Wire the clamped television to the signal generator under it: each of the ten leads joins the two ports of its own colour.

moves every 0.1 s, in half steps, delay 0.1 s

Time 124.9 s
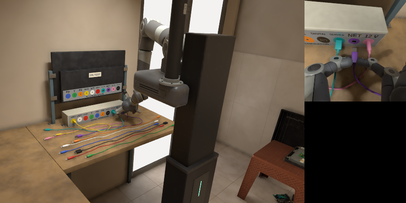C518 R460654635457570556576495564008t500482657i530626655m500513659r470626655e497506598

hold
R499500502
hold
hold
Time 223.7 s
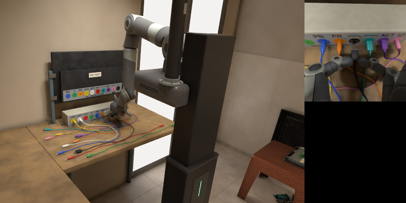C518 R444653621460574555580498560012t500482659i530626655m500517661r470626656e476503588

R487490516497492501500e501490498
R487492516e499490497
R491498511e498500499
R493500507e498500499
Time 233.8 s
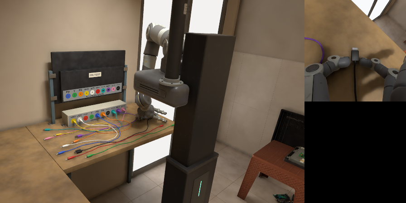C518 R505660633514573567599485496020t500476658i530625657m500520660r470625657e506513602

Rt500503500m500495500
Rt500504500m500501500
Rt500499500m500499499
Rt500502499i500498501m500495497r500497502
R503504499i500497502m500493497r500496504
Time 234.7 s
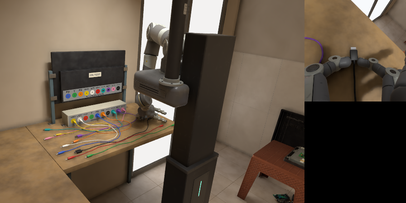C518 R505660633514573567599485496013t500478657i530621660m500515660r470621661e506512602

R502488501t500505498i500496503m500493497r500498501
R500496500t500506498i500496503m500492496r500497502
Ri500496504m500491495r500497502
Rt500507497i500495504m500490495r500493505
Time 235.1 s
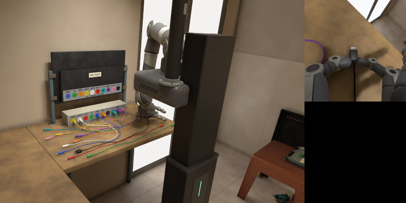C518 R505657633513573567599485496013t500479658i530616663m500515660r470618663e506509601

R498496499i500494505m500489494r500492505
R492482497t500508496i500494504m500488494r500492505
R482470495499496502500i500494504m500487493r500493504
R464468489501486503500m500486493r500494504
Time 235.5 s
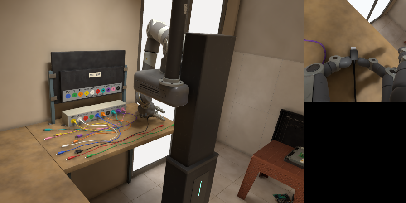C518 R504655633513573567599485497013t500479658i530610668m500515660r470610668e506507601

R448470485501480503500t500509495i500496502m500486492r500494504
R430472483499476504500i500496502m500485492r500495503
R418476480498472506500t500510495i500496502m500484491r500495502
R414482478498470506500i500494503r500496502
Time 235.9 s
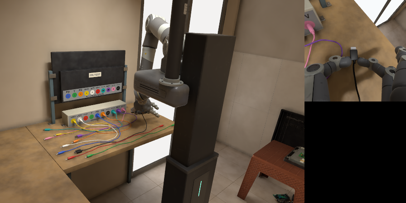C518 R493648630502574567599488510013t500479658i530605671m500515661r470603672e503501599

R414486478498470506500t500511494i500494503m500483490r500497502
R413490476498470506500i500496502m500482490r500499501
R411496475498468506500t500512493i500501500m500481489r500501500
R412502474498468506500i500501500r500500499
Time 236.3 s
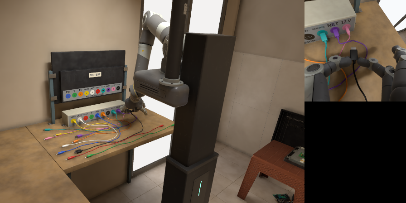C518 R473645625484574565594492533012t500479658i530599674m500515661r470599674e498497597

R415510476497470505500t500513493m500480488r500501499
R422518485497472505500i500500499m500479487r500501499
R432524491497474505500t500514492i500502499r500503499
R449528505497482505500i500503498m500478486r500504498
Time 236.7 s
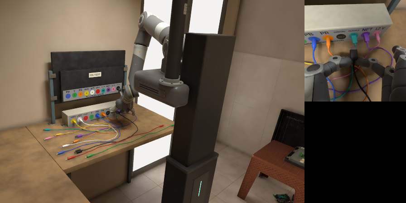C518 R451648619465574557583496556012t500479658i530600674m500515661r470600673e493501596

R465524513498490503500i500504498
R482514510t500515491m500477485
Rm500476485
R503500499500500500500t500516490i500499500m500476484
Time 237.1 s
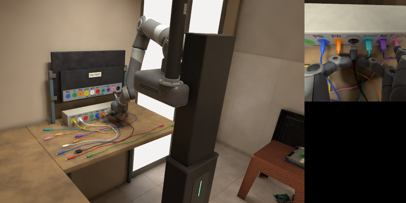C518 R445652621460574553579498561012t500479658i530604672m500515661r470603672e492505596

Rt500514492i500495502m500478486r500495502
Rt500511494i500493504m500482490r500492504
Ri500502499r500501500
Ri500516490r500516491
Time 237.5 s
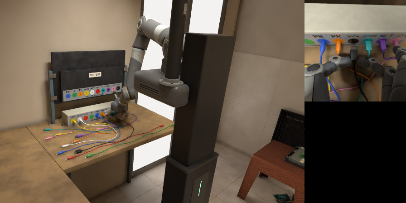C518 R445652621460574553579498562012t500479658i530599674m500515661r470599674e492505596

Ri500520487r500520487
Ri500519486r500519486
Ri500513490r500514488
Ri500509493
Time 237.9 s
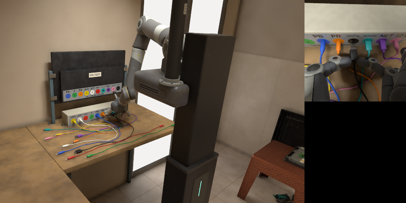C518 R445652621460574553579498561012t500479658i530617663m500515661r470617663e493505596

hold
hold
hold
hold
R493498507500502500500
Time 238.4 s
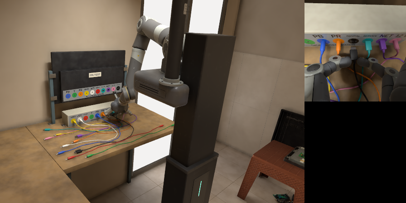C518 R445652621460574553579498561012t500479658i530626655m500515661r470626655e492505596

R487496513500504500500
R486498515
R488498511
R492500509
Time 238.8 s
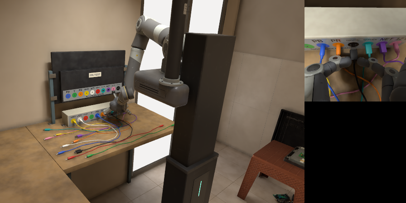C518 R443652623461574554580499560012t500479658i530626655m500515661r470626655e491504596

R495500508
R496500507
R496498507
R495498508
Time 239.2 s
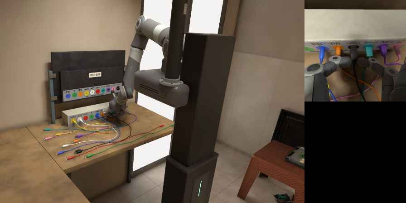C518 R442652624461575554580499560012t500479658i530626655m500515661r470626655e491504595

hold
hold
R498498503
R500500500504500498500
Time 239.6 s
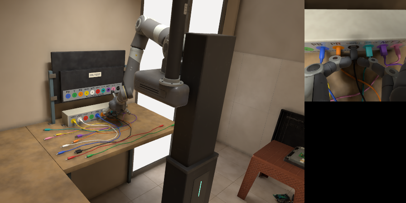C518 R442652624461575554580499560012t500479658i530626655m500515661r470626655e491504595

R502502497508500491500
R502504497510502488500
R498502499507502490500
R495500504502500497500
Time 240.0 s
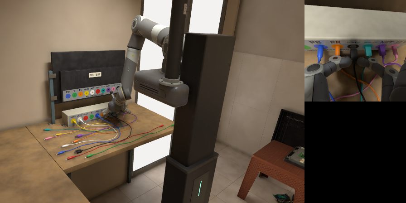C518 R442652624466574558580490559012t500479658i530626655m500515661r470626655e486505593

R496500507
R496500507
hold
hold
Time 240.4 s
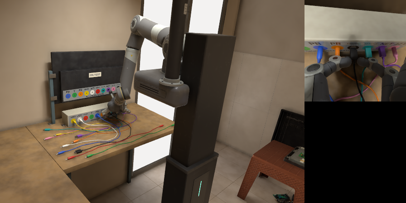C518 R441652625466574558580489560012t500479658i530626655m500515661r470626655e484505592

hold
R498500503
R499500502502500501500
R502502501509498508500
R502502501517494518500
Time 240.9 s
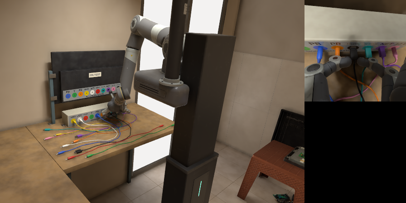C518 R441652625466573559580489560012t500479658i530626655m500515661r470626655e484505592

R502502501521494523500
R500502500521494523500
R500502500521492523500
R500504500521492523500
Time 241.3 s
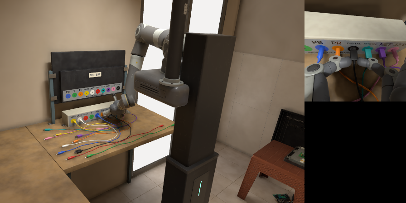C518 R441652625454559566578493562012t500479658i530626655m500514661r470626655e492516597

R500504500522494524500
R499502502522494524500
R499504502521494523500e537572502
R500502500519496522500
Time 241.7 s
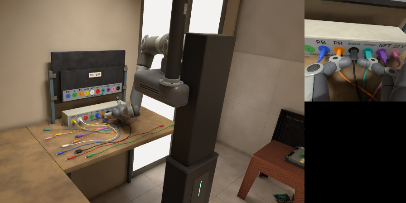C518 R441652625440536572576496565012t500479658i530626655m500514661r470626655e502536600

R499502502512496515500
R499502502
hold
hold
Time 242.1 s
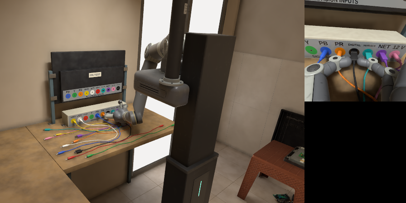C518 R441652625436526573575498566012t500479658i530626655m500514661r470626655e505541600

R494500506499500502500
R491502511498500503500
R486502515498500503500
R484502518498500503500
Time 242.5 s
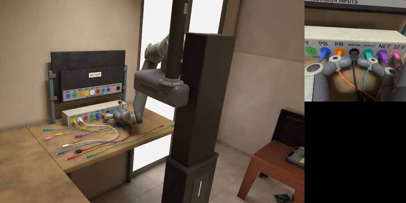C518 R441653625436526572575500566012t500479658i530626655m500514661r470626655e506541600

R481502521498500503500
R481502521498500503500
R481502521500500500500e483498496
R480502523505500496500e477496495
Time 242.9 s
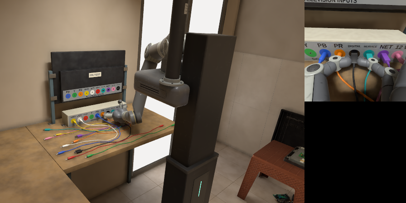C518 R440653626435526572575503566012t500479658i530626655m500514661r470626655e505541600

hold
hold
hold
R487502516
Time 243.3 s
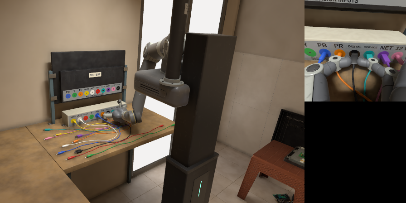C518 R440653626436527572575500567012t500479658i530626655m500514660r470626655e503540599

R491502511
R495502504500500500500
R500500500
R502502497
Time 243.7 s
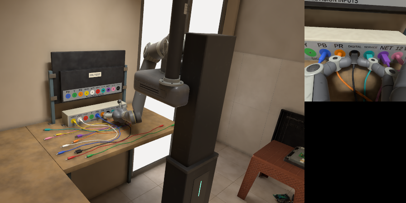C518 R440653626436527572574500567012t500479658i530626655m500514661r470626655e504540600

R504502493
R513498484498502496500
R519494479494502494500
R514474485493502493500
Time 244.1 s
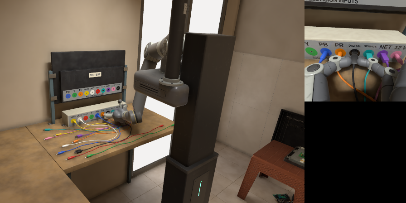C518 R441652625436528572575500566012t500479658i530626655m500514661r470626655e505539600

R507456493491502492500e493432507
R500446500491502492500e488422504
R494444506493502493500e487424501
R486448515495504497500e489432498
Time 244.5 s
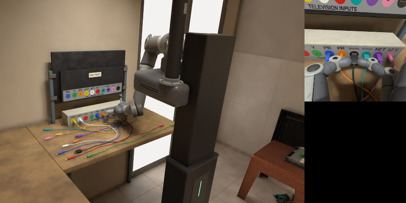C518 R443644622439536571576500565012t500479658i530626655m500514661r470626655e504526602

R479454522497504498500e483440494
R469474532
R463492538
R470506535
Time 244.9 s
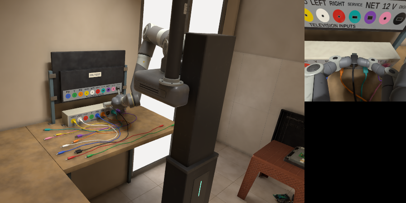C518 R439635627442539571577500564012t500479658i530626655m500514661r470626655e500514600

R479508525
R492514509
R500516500
R502514497
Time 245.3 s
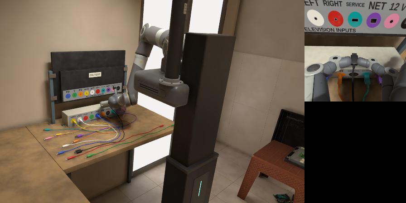C518 R434637633442539571577500563012t500479658i530626655m500514661r470626655e498515600

R504510498
R502508497
R501504498
R501504498498500499500
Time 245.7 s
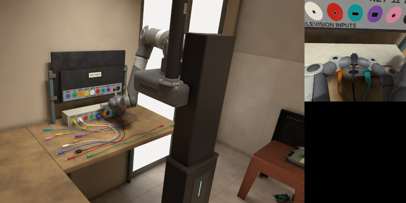C518 R434639632442539571577500564012t500479658i530626655m500514661r470626655e498517600

hold
hold
Rt500506497m500491495
Rt500500499m500499500
R501502498t500498500m500501500
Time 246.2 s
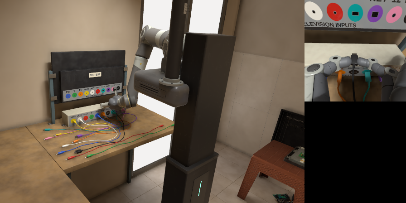C518 R434639632442540571577500564012t500479658i530626655m500514661r470626655e498517600

Rt500497500m500503500
Rt500495500m500505500
Rt500494500m500508500
Rt500497500i500499501m500506499r500499501
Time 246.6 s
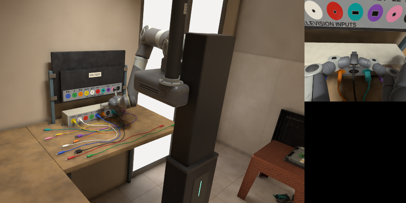C518 R434639632442540571577500563021t500475658i530626655m500519661r470626655e498517600

Rt500501500m500503499r500499502
R500500500
Ri500499501
hold
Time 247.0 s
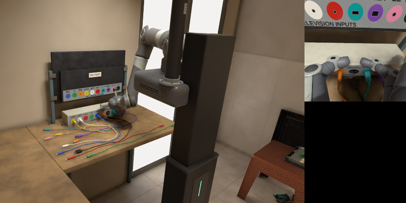C518 R434639632442540571577500564023t500475658i530625656m500522660r470626656e498517600

hold
R501500498
R504500498502500501500
R506502494
R507504493502498501500
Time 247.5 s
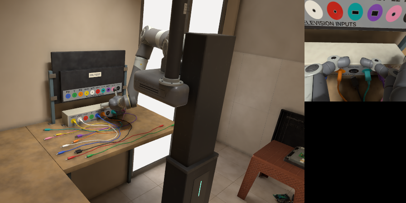C518 R435640632442539571577500564023t500476658i530625657m500522660r470625657e498518600

R503506495503498502500
R502506497
R501506498
hold
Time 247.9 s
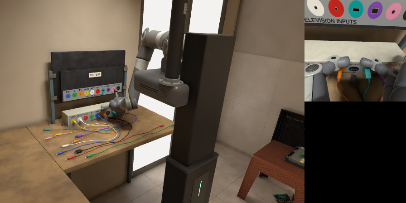C518 R436641631441538571577500564023t500476658i530625657m500522660r470625657e499520600

hold
hold
R515498488494500491500t500505500m500495500
R528498475486498481500e478442490
R529500474480500475500t500500499m500499500e474430485
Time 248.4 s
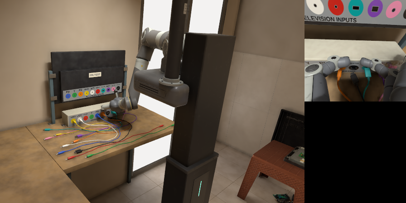C518 R437641630442541570577499564021t500476658i530625657m500521660r470625657e499519600

R526504479479502474500t500504497i500498502m500493496r500498502e472430481
R521508485479502474500t500501500i500499500m500499500r500499500
R517508489479502474500t500503499i500499501m500493497r500498501
R514512490477504473500t500507497i500496503m500488495r500496504
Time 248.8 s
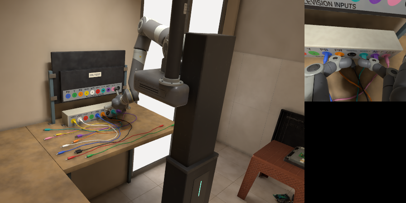C518 R443642625451560563576494565012t500480657i530623658m500515658r470624658e493504596

R513512492477504473500t500500501i500504496m500502501r500503497
R512516493477504473500i500503497
R509520497479506474500
R503530502479506474500
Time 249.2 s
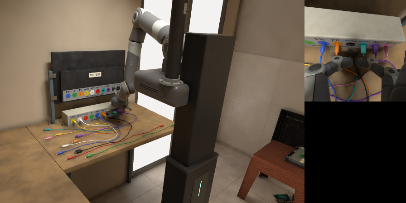C518 R447646622467579552576490564007t500482657i530623658m500513658r470622659e485494590

R498540506480506475500
R495538504483506479500
R495530504487504484500
R498514503494502491500
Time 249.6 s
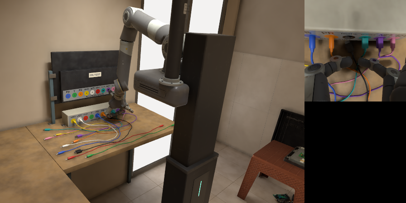C518 R447654623483590541577486562013t500481658i530624657m500517660r470624657e473495583

hold
hold
hold
R499510502
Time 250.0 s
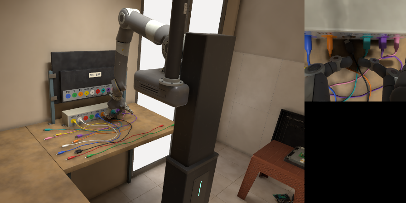C518 R447656623487591538577485562013t500481658i530624657m500517660r470624657e469496580

R499516502
R501518503
R501516503
R500514500
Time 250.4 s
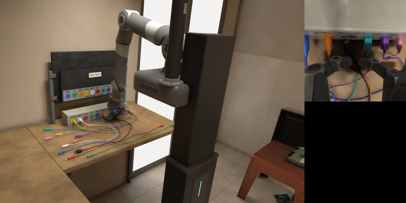C518 R447659624487591538577485562013t500481658i530624657m500517660r470624657e469499581

R500512500
hold
Rm500501501
hold
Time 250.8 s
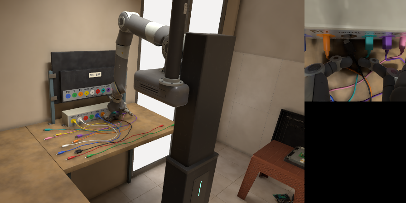C518 R447660624487591538577485562013t500481658i530624657m500517659r470624657e469500581

R500504500499500497500
Rm500501502
hold
Rt500504500m500497501
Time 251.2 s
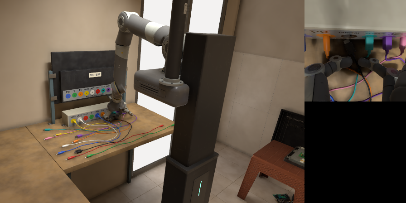C518 R447660624488592538577485562013t500481658i530624657m500517660r470624657e468500581

Rt500505500m500495500
Rt500505500m500495500
Rt500504500m500495500
Rt500504500m500495500
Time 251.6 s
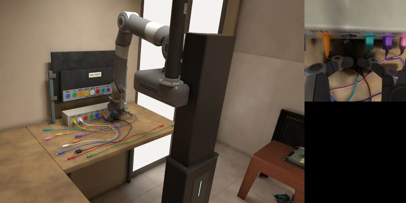C518 R447660624488592538577485562006t500484658i530624657m500513660r470624657e468500581

Rm500495500
Rt500504500m500495500
R500496500t500504500m500495500
R502490497t500504500m500495500
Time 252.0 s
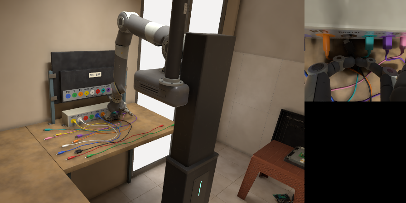C518 R447661624488592538577485562000t500488658i530624657m500509660r470624657e468501580

R508484491t500505499m500494499
R510478488497502501500t500505499
R510470485t500506499
R505460484497500501500t500502498m500496497
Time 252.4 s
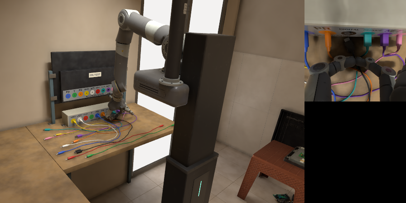C518 R448657622488592537578485561000t500489659i530624657m500508662r470624657e469497580

R502458487494500501500t500504497i500498502m500492495r500498502
R500460493492500502500t500507495i500493506m500487492r500494505
R499476497t500504497m500494496r500493506
R500492500t500502498i500492506m500498497r500492506
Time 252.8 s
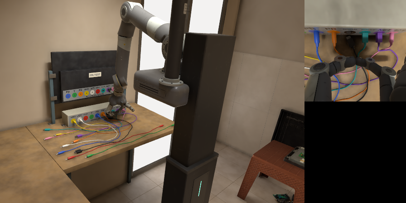C518 R449648619487593534578488562000t500490659i530622659m500508662r470622659e472487579

Rt500501498i500496503m500499498r500496503
Ri500499500m500497497r500499501
R501502503i500501500
R496516509494502498500t500499499i500503498m500500498r500502498
